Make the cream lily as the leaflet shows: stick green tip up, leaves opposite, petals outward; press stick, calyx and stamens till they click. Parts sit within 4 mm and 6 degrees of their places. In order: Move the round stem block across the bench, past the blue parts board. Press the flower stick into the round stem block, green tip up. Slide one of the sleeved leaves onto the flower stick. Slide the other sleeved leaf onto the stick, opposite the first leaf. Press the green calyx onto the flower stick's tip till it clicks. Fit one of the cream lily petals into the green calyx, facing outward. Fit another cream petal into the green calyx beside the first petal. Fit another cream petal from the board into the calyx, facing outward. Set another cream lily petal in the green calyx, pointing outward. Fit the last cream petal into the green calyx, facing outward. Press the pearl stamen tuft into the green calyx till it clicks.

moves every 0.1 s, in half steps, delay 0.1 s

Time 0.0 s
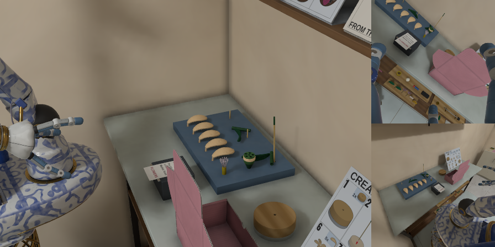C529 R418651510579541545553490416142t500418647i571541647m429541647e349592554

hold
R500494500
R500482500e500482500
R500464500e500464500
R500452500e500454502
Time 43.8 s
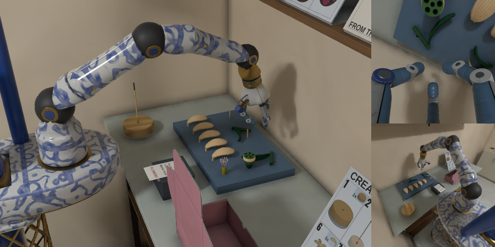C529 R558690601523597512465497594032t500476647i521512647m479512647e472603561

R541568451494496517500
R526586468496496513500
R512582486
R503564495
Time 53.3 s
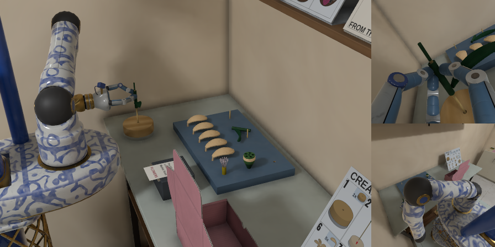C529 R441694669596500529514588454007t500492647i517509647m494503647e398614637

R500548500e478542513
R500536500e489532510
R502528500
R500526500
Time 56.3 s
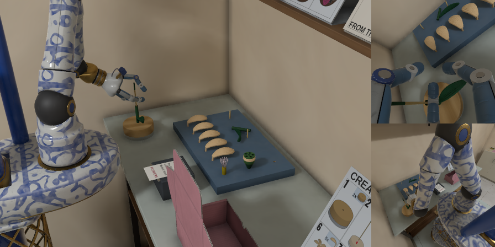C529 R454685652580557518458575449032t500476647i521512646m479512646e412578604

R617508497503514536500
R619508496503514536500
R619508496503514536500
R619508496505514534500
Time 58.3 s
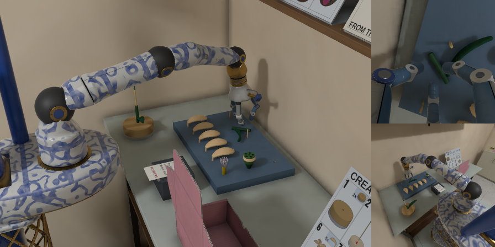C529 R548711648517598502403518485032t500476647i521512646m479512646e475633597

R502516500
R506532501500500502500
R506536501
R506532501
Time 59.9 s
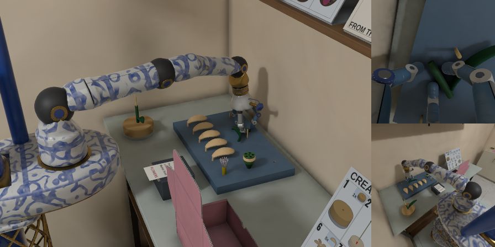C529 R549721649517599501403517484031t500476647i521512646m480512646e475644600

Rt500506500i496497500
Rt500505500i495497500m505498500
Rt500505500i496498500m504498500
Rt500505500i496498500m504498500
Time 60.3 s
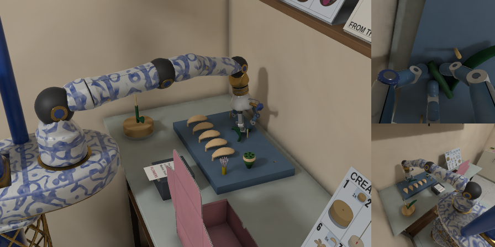C529 R550721648517599501403517484021t500483647i517509647m483509646e475644600

Rt500505500i496498500m504498500
Rt500500499i500501500m504498500
Ri501500500m505498500
Rt500499500m505497500
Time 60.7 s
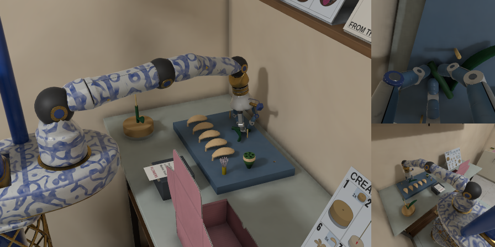C529 R550721648517599501403517484014t500486647i514508647m487508647e475644600

Rm505497500
Rt500499500m506497499
Rm506497500
Ri499500500m506497499
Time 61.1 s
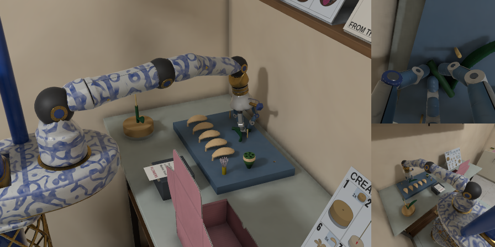C529 R549721649517599501403517484013t500485647i516508647m490505647e475644600

Rt500504499i495498498m505498497
Rt500505499i493498497m505498496
Rt500504499i493498497m505498496
hold
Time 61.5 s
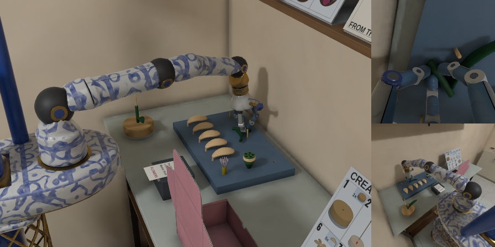C529 R549721649517599501403517484009t500488646i516507647m492503647e475644600

hold
hold
R500476500504500497500
R500452500503500493500
R500434498
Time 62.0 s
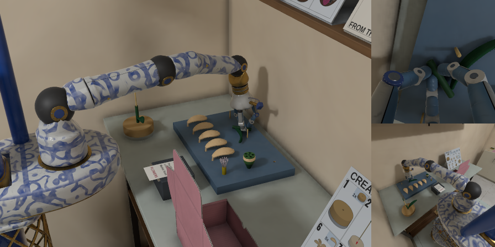C529 R550718649518598502403518485008t500488646i515508646m493502646e475641599

R496430501
R492424501500500502500
R486416500
R476406502502500488500
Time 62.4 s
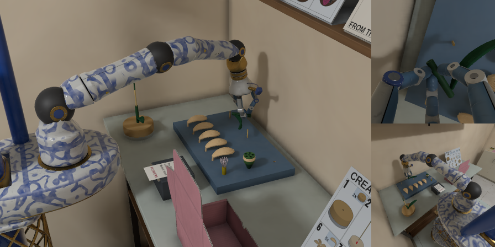C529 R549703649519598503403520485008t500488646i515508646m493502646e474629597

R466398505504500471500e456360460
R452396503504500461500
R442404505504500457500
R428416507500500458500
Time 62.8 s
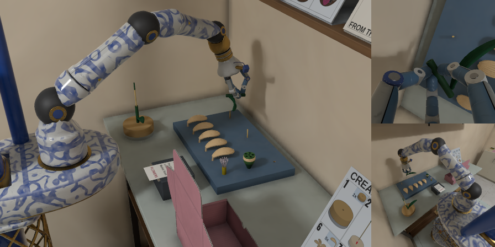C529 R543684649537593506408537486008t500488646i515508646m493502646e466603590

R414428509498500458500
R404442510495498456500
R397456513491496455500
R391470516489496455500
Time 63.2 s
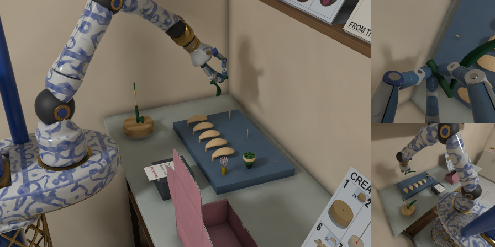C529 R524666652567574507427567484008t500489646i515508646m493502646e442582591

R389478517487496455500i494498498e424478521
R389482515487494455500
R389482517485490454500
R390482519485488452500
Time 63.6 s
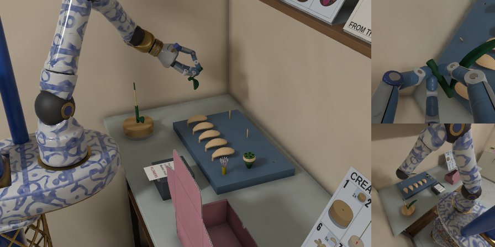C529 R503662655584554507449583478008t500489645i515508646m493502646e424575595

R390482519485488452500m505500498
R389484517485488452500
R389488517485486452500
R387494517487484451500
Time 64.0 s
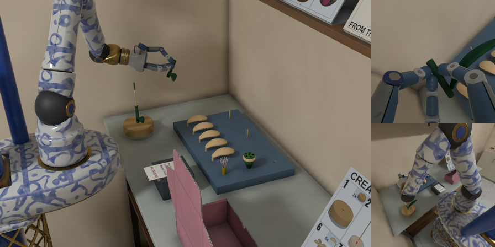C529 R477657658597521513485593466008t500489645i515508647m493502646e414577603

R387496515487484451500
R387500515490484457500
R391504516493484465500
R407508514497482478500
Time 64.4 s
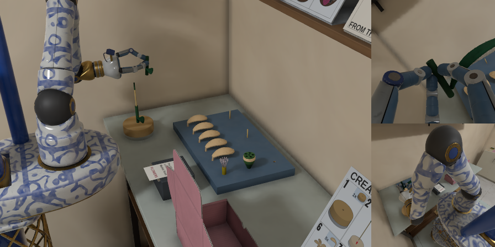C529 R453656662597492525517590460008t500489645i515508647m493502646e404585615

R429514509499484490500e448520520
R458526504499490496500e456522519
R480536503e465530525
R496528503e481522519
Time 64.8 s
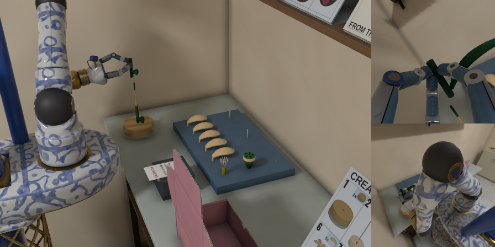C529 R440660663593486534527588462008t500489645i515508647m493502646e394590620

hold
hold
hold
R501506510
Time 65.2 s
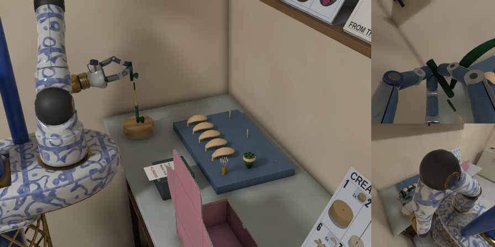C529 R440662664593486534527588461008t500489645i515508647m493502646e392593623

R505510519500500498500
R505514521
R504516514500500498500
R501516506
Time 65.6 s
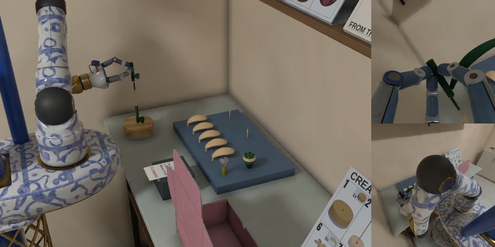C529 R441665667593485533528588461008t500489645i515508647m493502646e392596625

R500518502
R500518500500498500500
R500518500e487514508
hold
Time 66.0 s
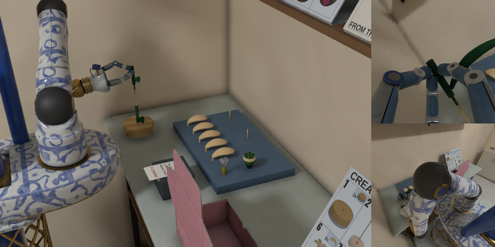C529 R441668668593485534529588461008t500489645i515508647m493502646e391599628

hold
hold
R502526500
R500552500
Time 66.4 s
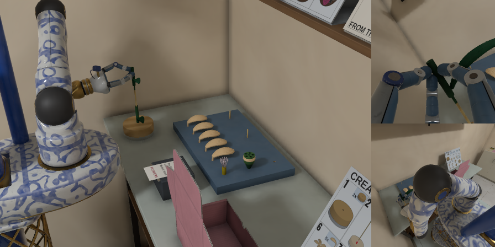C529 R441670668593485534529588462008t500489645i515508647m493502646e390600628

R500568500e473562532
R500568500e466562527
R500556500
R502544500
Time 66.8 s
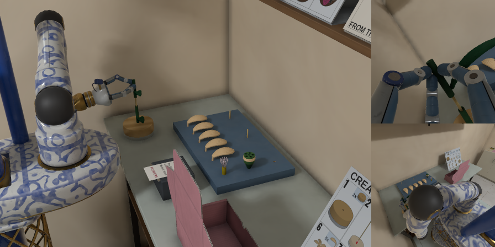C529 R441683668593484534529588462008t500489645i515508647m493502646e385612634

R502534500
R500526500
R500514500
hold
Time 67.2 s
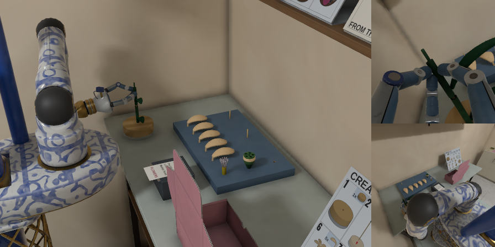C529 R441690668593485534529588462008t500489645i515508647m493502646e384619637

R500500498
hold
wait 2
Rt500500499i495498498m503500499
Rt500495500i499501499m496504500
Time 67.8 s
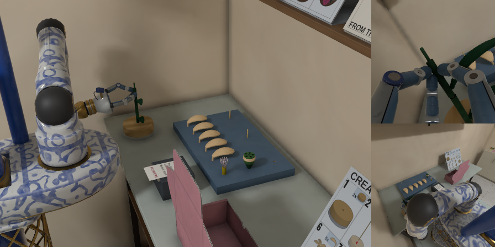C529 R441690668593485534529588461008t500489645i515508647m493502646e384620637

Rt500489501i504503500m489508501
Rt500489502i505504500m488509501
Ri505504500m490508501
Ri503502500m495504500
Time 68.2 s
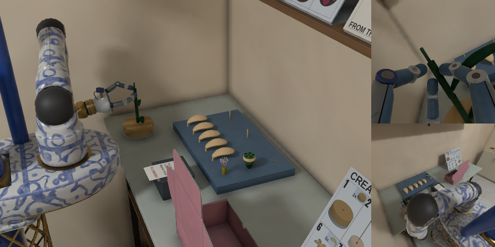C529 R441690668593485534529588461023t500479646i518510646m484508646e384620637

hold
hold
hold
hold
R474504492t500498499i501501500m498501500e477506497
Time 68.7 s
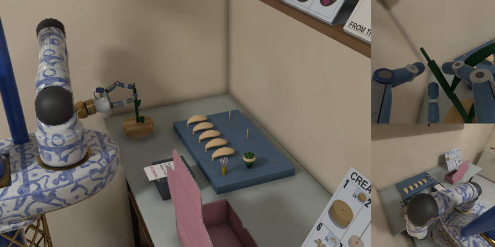C529 R441690668593485534529588461031t500477647i521512646m479512646e384620637

R449506483e448508490
R438500479503500504500e447496484
R447492482508500511500t500499500i501500500
R463484485520500527500
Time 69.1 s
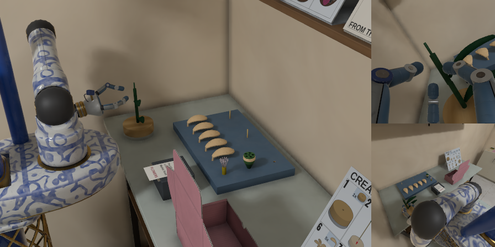C529 R431691665593486535527589463035t500475646i522513646m478513646e377620635

R476476491531498544500
R487470494536502553500
R491468495537504555500
R491466497537508555500
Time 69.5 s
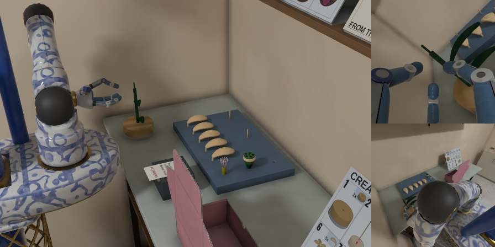C529 R427687663594506535502598480035t500474646i522513646m478513646e379605629

R491466497536512553500
R493466497534518553500
R495466497534520553500
R498466498532522554500
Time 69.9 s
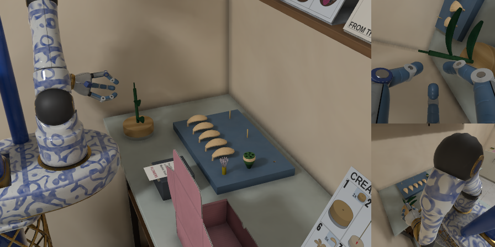C529 R425680662587537532458590510035t500474646i522513646m478513646e389586615

R502466500530526552500
R506468501528530552500
R510468502526532551500
R515470504524534549500
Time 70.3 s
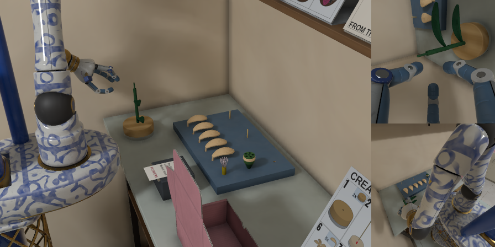C529 R425674662574562528433564538035t500474646i522513646m478513646e397574599

R521474505522538549500
R527480506520540550500
R531486507517542548500
R532490509513544547500
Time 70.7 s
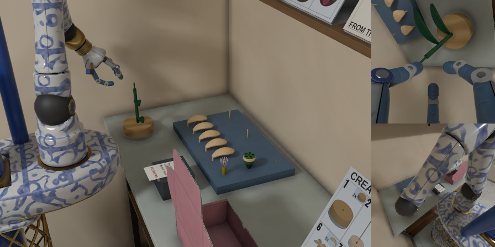C529 R429670662557579522429535561035t500474646i522513646m478513646e403569587

R532492509511548545500
R531494507507548544500
R531494507505550544500
R534494509500550542500
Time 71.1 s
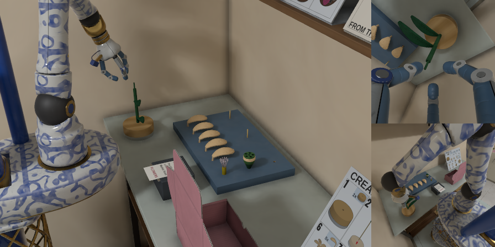C529 R435668664535593513447508584035t500474646i522513646m478513646e408569586

R534496509498550541500
R534498509495546537500
R534504509494538529500
R525522506494522517500
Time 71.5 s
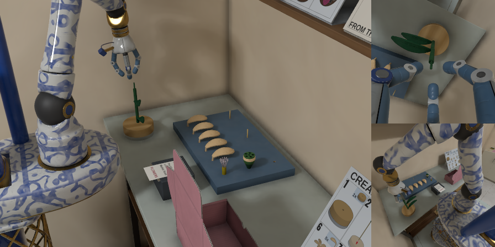C529 R443668665507600503483498598035t500474646i522513646m478513646e417572591

R515538504
R506528499500502500500
R502510498
hold
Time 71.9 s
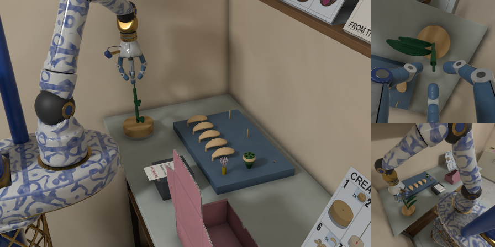C529 R446673666502600501489499599035t500474646i522513646m478513646e422575596

hold
R500510502
R501522504
R501530504
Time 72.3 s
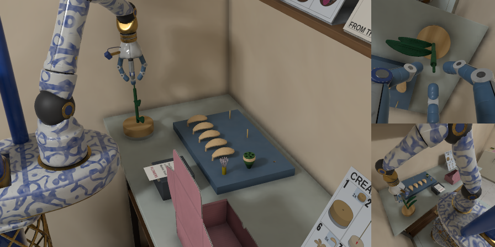C529 R446675666502600501489499599035t500474646i522513646m478513646e422575596

R500534500
R500534498
R500534500
R500534502
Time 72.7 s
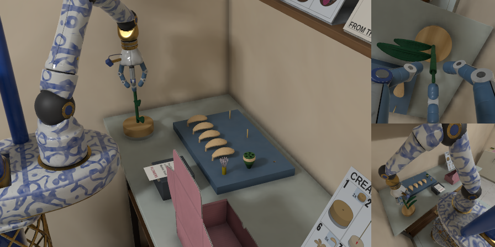C529 R446682666502600501489499599035t500474646i522513646m478513646e423577599

R500530500
R500518498
hold
R500500500
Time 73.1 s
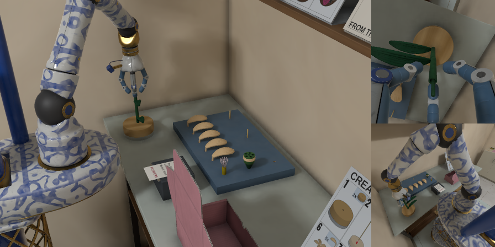C529 R446687666502600501489499599035t500474646i522513646m478513646e424579602

hold
Rt500502500i498499500m502499500
Rt500504500i496498500m504498500
Ri496498500m504498500
Rt500504500i496498500m504497500
Rt500504500i496498500m504497500
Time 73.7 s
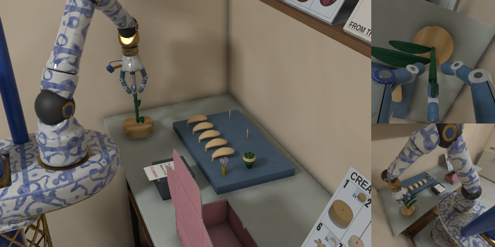C529 R446687667502600501489499599028t500478646i519511647m481511646e424579602

Rt500504500i496498500m504497500
Rt500504500i496498500m504498500
Rt500504500i496497500m504498500
Rt500504500i496497500m504498500
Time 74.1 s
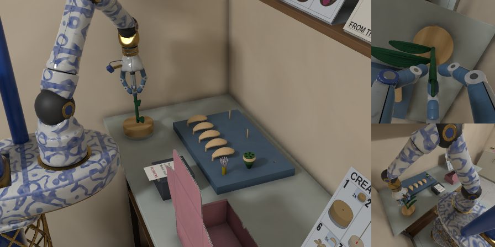C529 R446687667502600501489499599017t500483646i514508647m485508647e424579602

Rt500504500i496497500m504497500
Rt500504501i495498500m505497500
Rt500504501i495498500m505497500
Rt500501499i496498498m503498498
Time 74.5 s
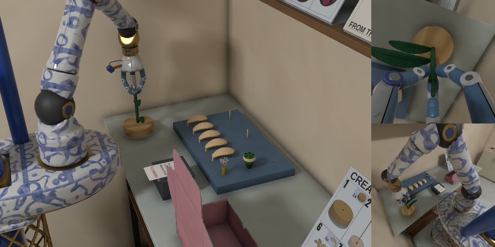C529 R446687667503600501489499599009t500487647i511506647m489506648e424579602

Rt500503497i494496496m506497496
Rt500504497
Ri495498497
hold
hold
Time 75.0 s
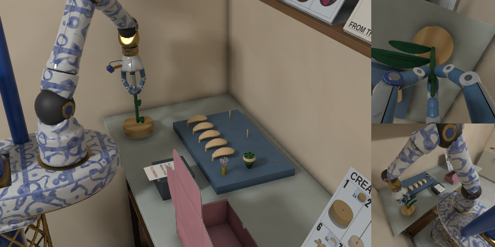C529 R446687667502600501489499599008t500487646i510505647m489506647e424579602

R500498500500520500500
R500498500500540500500
R500498500500554500500
R502498500502562500500
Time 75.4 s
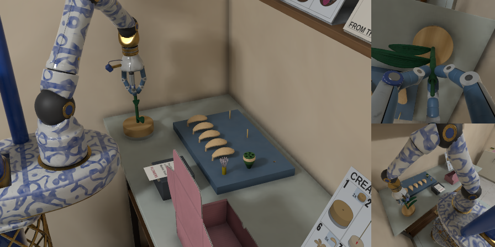C529 R446687667502600501503499600008t500487646i510505647m490506647e424579602

R500498500502570500500e479498507
R500498500500576500500
R500498500500580500500
R502500498500586500500
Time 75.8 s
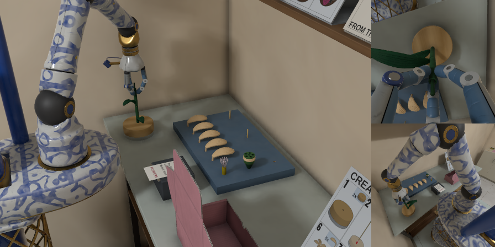C529 R446686667502600501550498586008t500487646i510505647m490506647e420579603

R502500498500590500500
R500500500500592500500
R500500500500594500500
R500500500500594500500
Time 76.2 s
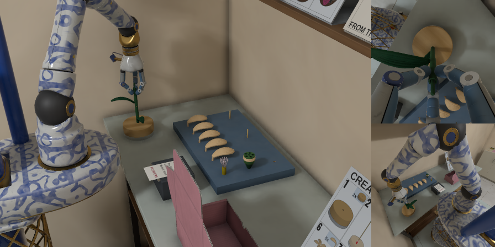C529 R446686666502600501589498546008t500487646i510505647m490506647e416579605

R500500500500594500500
R500498500500594500500
R500498498500590500500
R500500498500588498500
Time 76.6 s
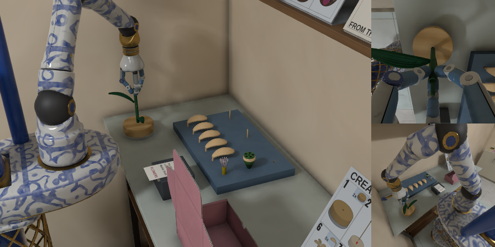C529 R446686667501600501596499471008t500487646i510505647m490506647e413579607

R500500498500584498500
R500500500500580500500
R500500500500572500500
R500500500500566500500
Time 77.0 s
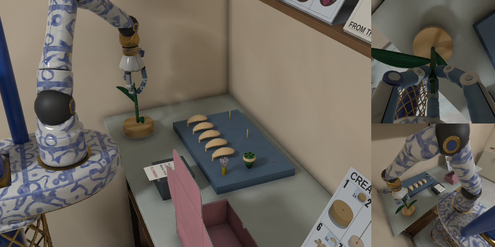C529 R446686666502600501567500426008t500487646i510505647m490506647e409580608

R500502498500558500500
R500502498500548500500m505496497
R500500500500528500500
hold
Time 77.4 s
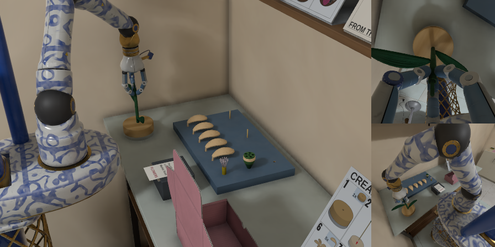C529 R446687666501600501523501403008t500487646i510505647m490506647e406580609

R500500500500502500500
hold
hold
R500500500500494500500
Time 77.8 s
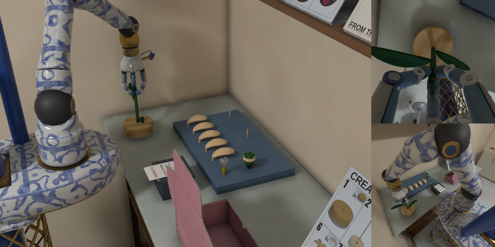C529 R446687666501600501518501402008t500487646i510505647m489505647e406581610

R500498500500490500500
R500498500500492500500
hold
hold
